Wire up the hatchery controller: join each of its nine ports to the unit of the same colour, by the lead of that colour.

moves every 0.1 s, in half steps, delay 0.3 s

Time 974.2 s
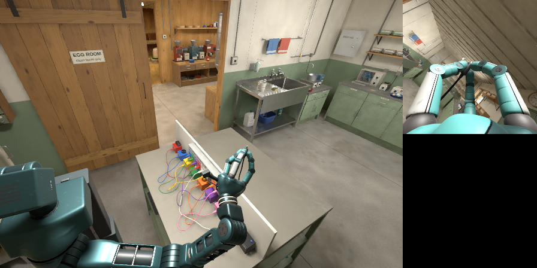C534 R539601370543440568557460428010t500486652i509505651m487507652e480679319

R498504499m502496498
R498506499m503496498
R497504500m503496498
R497504500m503496498
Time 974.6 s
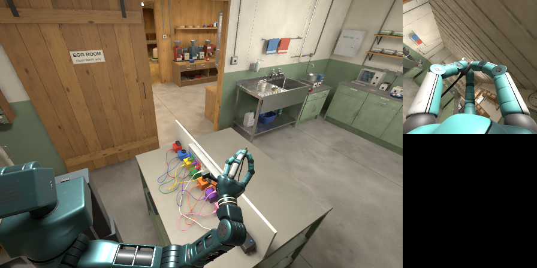C534 R538602370543440568557460428010t500486652i509505651m487507652e480680319

R498504499m503496498
R500506500m503496498
R498506499m503496498
Rm503496498
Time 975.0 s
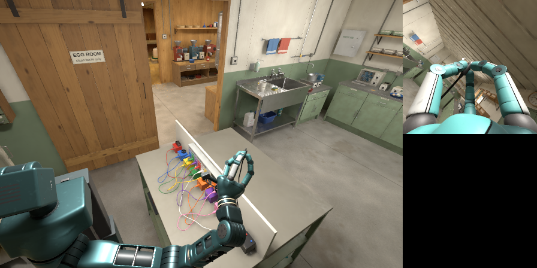C534 R538603370543440568557460428010t500486652i509505651m487507652e480681319

R498504499m502496498
R497504500m502496498
R497506500m502496499
R496506499m502496499
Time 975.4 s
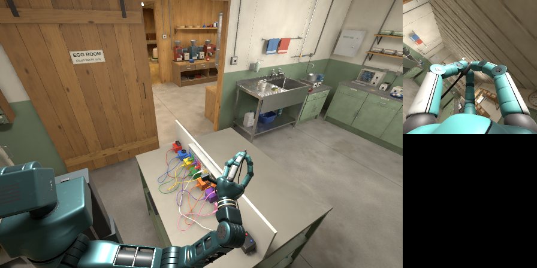C534 R538604370543440568557460428010t500486652i509505651m487507652e480682319

R488512495500498500500m503496499
R476522488500494500500m503496498
R460534479500492500500m503496498
R445544472500488500500m503496498
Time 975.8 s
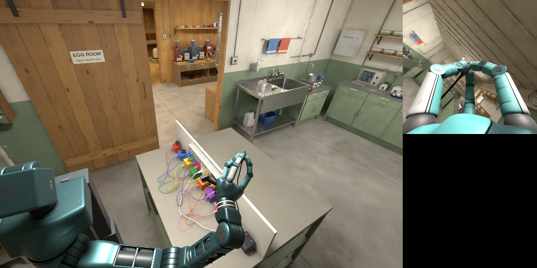C534 R537606370543440568557460429010t500486652i509505651m487508652e479684318

R451538474500488500500m503496498
R474520488m503496498
Rm503496498
Rm503496498
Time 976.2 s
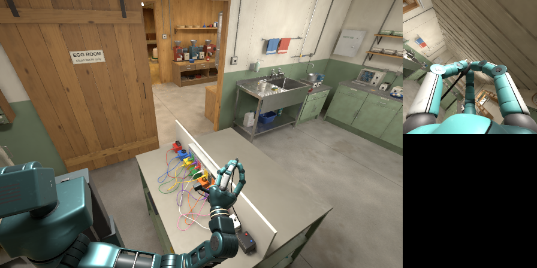C534 R528614365538441571562460433010t500486652i509505651m487507652e476694315

Rm502496498
Rm502496498
Rm502496498
Rm503496498
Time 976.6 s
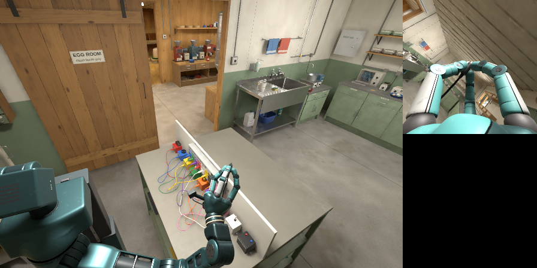C534 R526615365537441571563460434010t500486652i509505651m487507652e476695314

Rm503496499
R491508495500498500500m503496499
R465528483500492500500m503496498
R441546471500488500500m503496498
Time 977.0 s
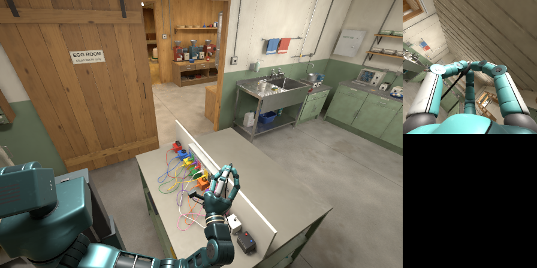C534 R526615365537440571563460434010t500486652i509505651m487507652e476695314

R430554464500486500500m503496498
R429554466501486498500m502496498
R431556470501486498500m502496498
R434558473500488500500m503496498
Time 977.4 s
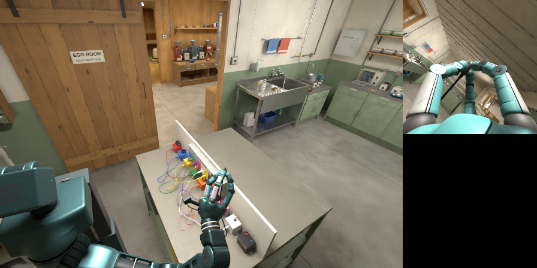C534 R518622361533441573567460437010t500486652i509505651m487507652e471705310

R434560475498490499500i499499500m504495498
R434562478t500504498i498499499m504495497
R435566481m504495497
R435566484m504495497
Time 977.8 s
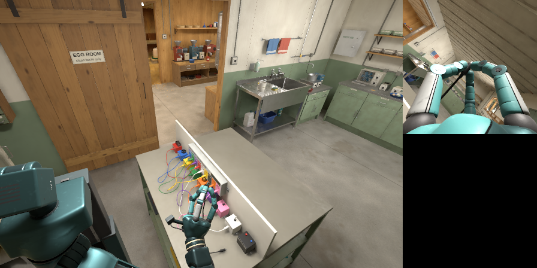C534 R503634354527440576572461443010t500486652i509505651m487507652e463717307

R436566485m504495498
R442566490497500500500m504495498
R453568502495504503500m504495498
R466570518490510505500t500503499i501501500m503496498
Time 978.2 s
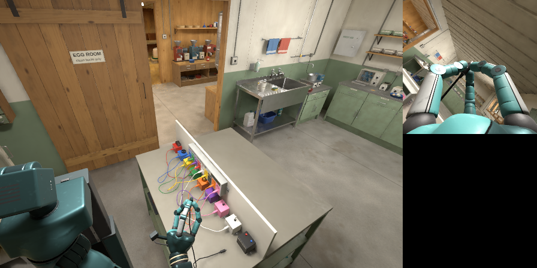C534 R489648350525440576573460444008t500486652i508504650m488507652e449731305

R480572536486514507500m502496498
R494572547482518509500i502501501m502496498
R500574552479520509500m502496499
R503574552479520509500m502496499
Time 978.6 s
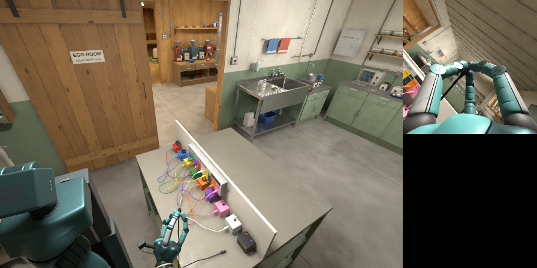C534 R480663352531445577571459443009t500486652i508505650m488507652e435741309

R510572550480520512500m502496499
R521570549477518515500m502496498
R535566545474516518500i499500500m503495498
R546564542475516520500t500504498i498499499m504495497
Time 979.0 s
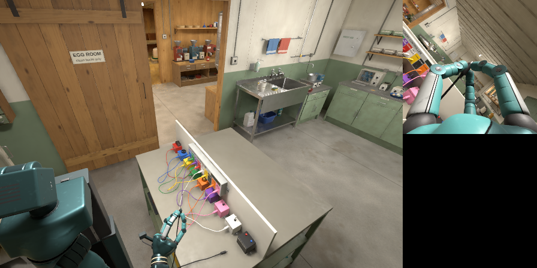C534 R481677361544456579566456439010t500486652i509505650m487507652e426745313

R552562541475516520500m504495497
R553562540473516522500m504495497
R553560540473516522500m504495498
R553560540476516522500m504495498
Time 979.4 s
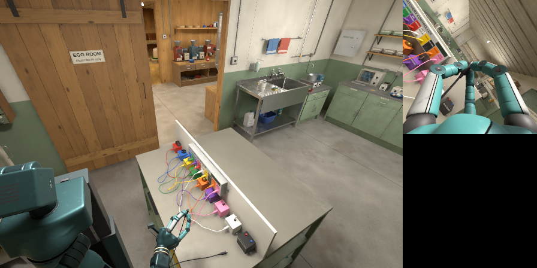C534 R489694372559479578563453439009t500486652i508505650m488507652e422747319

R551558538476516522500m503495498
R551558536477514520500m504495498
R551556530480514520500m504495497
R549554526483514520500m504495497
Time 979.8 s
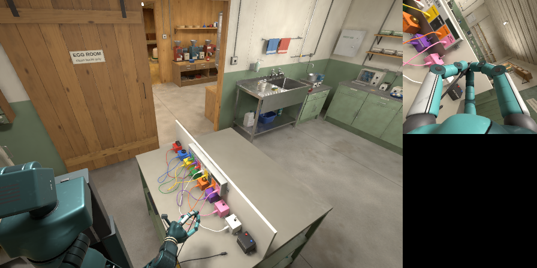C534 R499706380569499573563451440008t500486652i508504650m488507652e426745323

R546552523485512521500m503495497
R546550523485512521500m503495498
R547550522486512520500m503495498
R547550522486512520500m503495498
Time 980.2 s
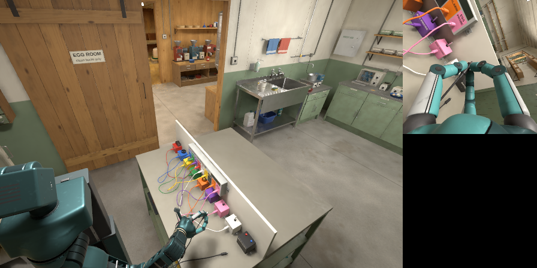C534 R512720387575522563564452440008t500486652i508504650m488507652e433742329

R546552523486512520500m503495498
R546552523486512520500m503495498
R544550522486512520500m503495498
R541544519487510518500m503495498
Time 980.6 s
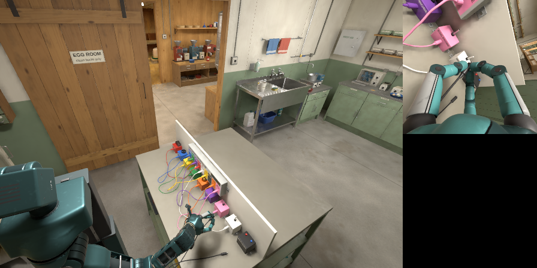C534 R522731392575540553566455440008t500486652i508504650m488507652e439738334

R534536516490508515500m503495498
R524526512494506510500m503495498
R510512506i501500501m502495499
Rt500503499i501501501m502496499
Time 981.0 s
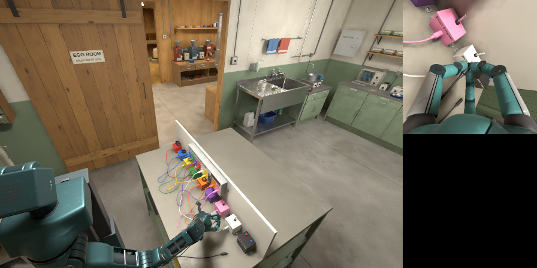C534 R530741396573553543567458439008t500486652i508504650m488507652e445733338

Rm502496499
Rm502496498
Rm502496498
Rm502496498
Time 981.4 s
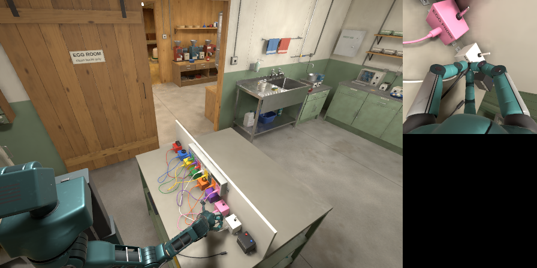C534 R533745397571557540567459438009t500486652i508505650m487507652e447731340

Rm502496499
Rm502496499
Rm502496499
R504500501m503496498
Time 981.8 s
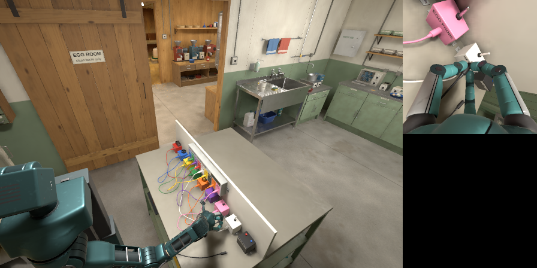C534 R533745397571557540567459438009t500486652i509505651m487507652e447731340

R513504506m503496498
R522508511m503496498
R530510517m502496498
R534512519m502496498
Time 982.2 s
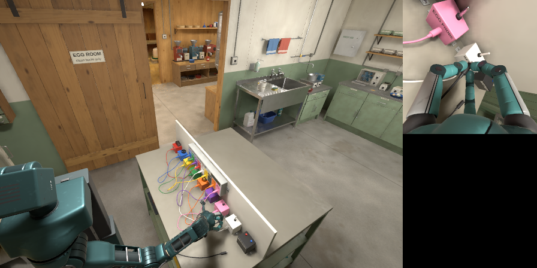C534 R534745397572557540567459438009t500486652i509505651m487507652e448730341

R533512517m502496498
R525514514m502496499
R515512510m502496499
R507508504m502496499
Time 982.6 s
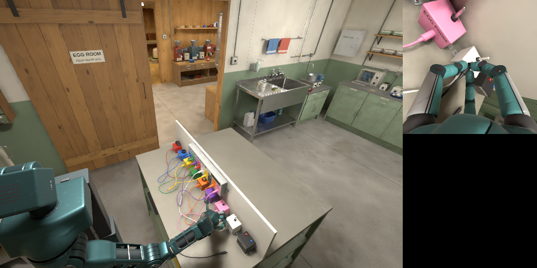C534 R539747401572557540567459438009t500486652i509505651m487507652e452726342

R502508501m503496498
R500508500m503496498
R500510500m502496498
R500508500m502496498
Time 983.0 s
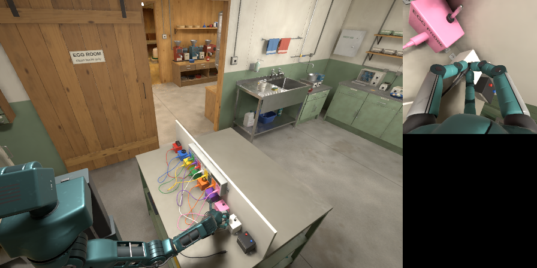C534 R543750403571557540567459438009t500486652i509505651m487507652e454723344

Rm502496499
Rm502496499
Rm502496499
R498506499t500502499m501498499
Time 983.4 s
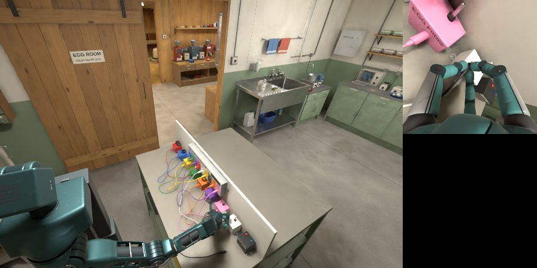C534 R543751403572557540567459438009t500486652i509505651m487507652e454723344

R494510498t500501500m500499500
R493512496t500499500m499500500
R491514495t500498500i502501500m499501500
R491516495t500497500m498501500
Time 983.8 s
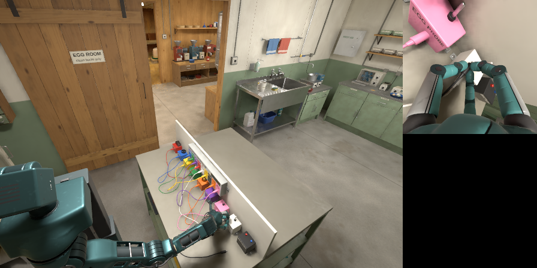C534 R543751403572557540567459438009t500486652i509505651m487507652e454724344

R495512496i501501500
R498508499t500499500
R498506499m499501500
Ri498499499
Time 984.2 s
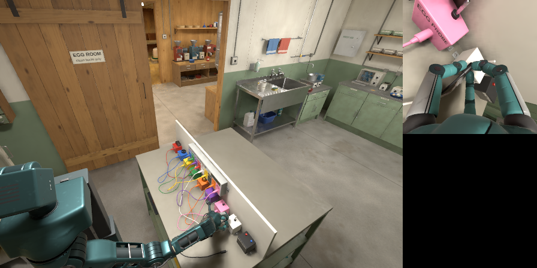C534 R542752402572557540567459438014t500484652i512507651m486508652e452725343

Ri497498498
hold
Ri496498498m501500500
hold
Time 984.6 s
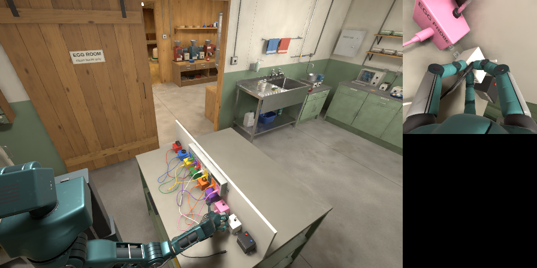C534 R541753402572557540567459438017t500483652i513508652m485509652e452726343

Ri496497498
Rt500504500i501501500m503498500
R498502499i502501501
Rt500504500m504498500
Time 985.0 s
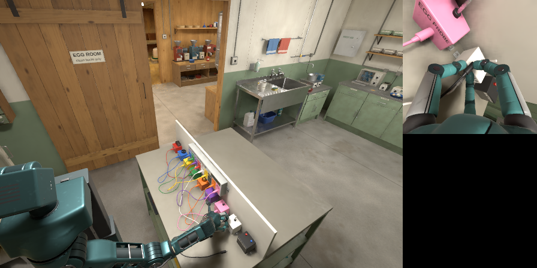C534 R541753402572557540567459438016t500483652i513508651m485509652e452726343

R500500500t500501500i499500500m501499500
R500498500t500506497i491495496m508495496
R500496500t500511494i486492492m514492491
R498494499
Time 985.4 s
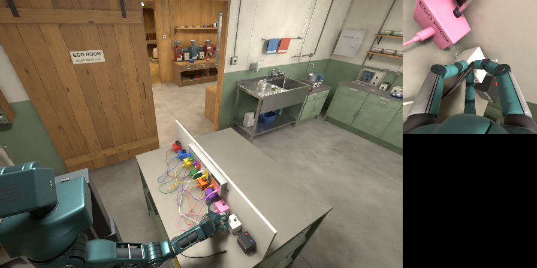C534 R541753402572557540567459438014t500486653i515509652m487507653e452726343

R495492496
R488490492m512493493
R479486487
R469488484i487492492m512494493
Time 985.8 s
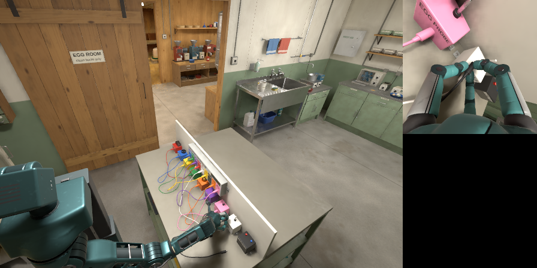C534 R541752402571557540567459438011t500488651i514508652m489506651e452726343

R462494480
R464496480
R479498487
hold
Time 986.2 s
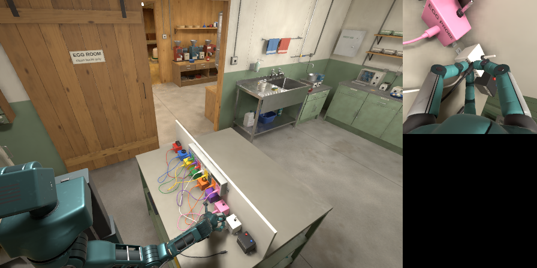C534 R535750398571557540567459438011t500488651i514508652m489507651e447731341

hold
hold
R500500500
R496496499t500513493i481489488m518491489
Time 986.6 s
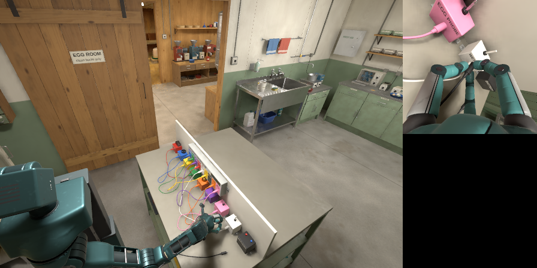C534 R532750397571557540567459438011t500488651i514508652m489507651e445732339

R488488495t500520488i473484480m526486481
R481476492t500521487i472484478m527486480
R471458488i473484479m527486481
R468438494t500520488m526486481
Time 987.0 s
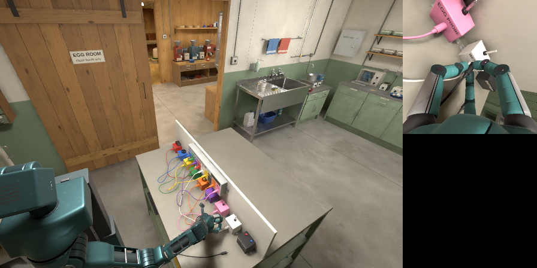C534 R532749397572557540567459438010t500488651i513508651m489506651e445733339

R472420508500500497500t500521487i471483477m528485479
R478410523501500496500t500524484i468482472m531483474
R483408535502500494500m532483474
R483416548504500493500t500519488i473484478m526486481
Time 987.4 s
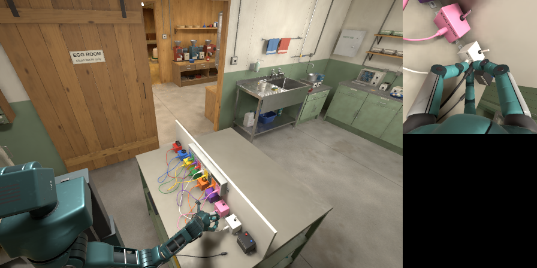C534 R525736395572557540567459438009t500489651i513507651m489506651e445733340

R475440566505500491500t500519489m526486481
R468464581506500490500m526486481
R464484595508500488500m526487481
R463496602508500488500m526487481
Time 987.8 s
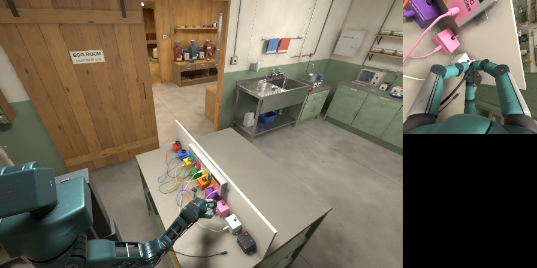C534 R521720405575552541565457437009t500489650i513507651m489506650e447728348

R460502605507500485500t500521488i471483476m528486480
R461504604507500485500t500523485i468482471m531484475
R463512599507500485500t500526482i465480467m534482471
R467520591508500488500t500527481i464479465m535481469
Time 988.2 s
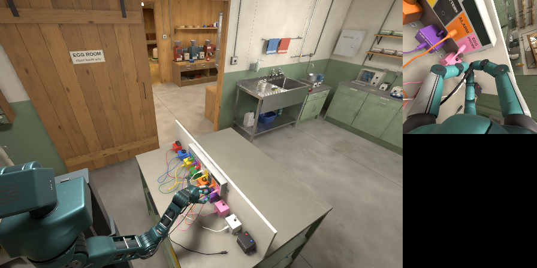C534 R513717427579543543560455434009t500489650i512507651m489506650e440728358

R477534573505498491500m535481469
R493542552504498493500m535481469
R505546531m535482469
R511542515m535482469
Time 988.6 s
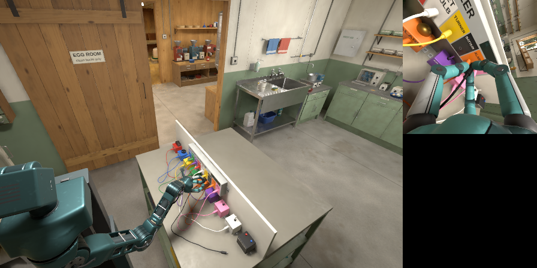C534 R506721446583534545556453432008t500489650i512507651m489506650e433728364

R512528508t500523485i467482470m532484475
R510516503t500518490i472485478m526488482
Ri472485478m526488483
R500502500i472484477m526488482
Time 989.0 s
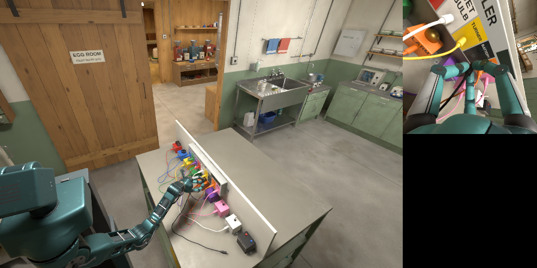C534 R508730451583532546556452432008t500489650i512507651m489506650e432729365

Rm526488482
Rm526488482
Rm526488482
Rm526488482
